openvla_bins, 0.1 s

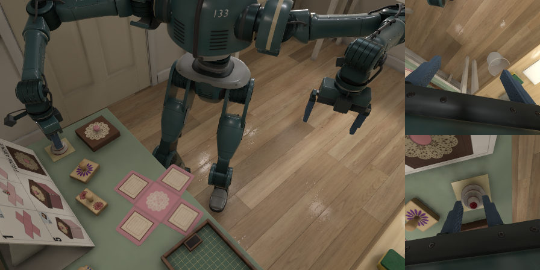R -475 19 1007, -5 65 75, -67 -58 46, 37. L 334 -32 821, -5 66 75, 94 28 -19, 110. Base. Camera 839, 5 -66 -75

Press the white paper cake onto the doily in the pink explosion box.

128 129 129 128 128 128 80 128 128 128 128 128 128 255 128 128 128
